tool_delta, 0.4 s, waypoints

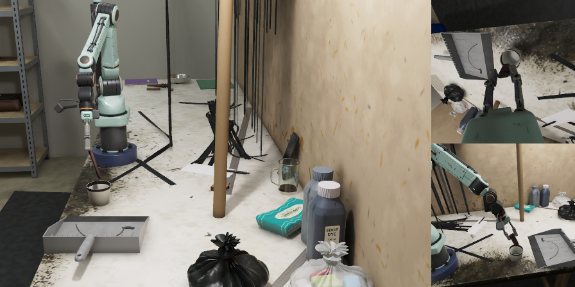R -392 503 1529, 3 94 -34, -25 34 91, 24. Camera 686, 0 31 95, 100 0 0

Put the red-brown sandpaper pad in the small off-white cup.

R499507518500500500490
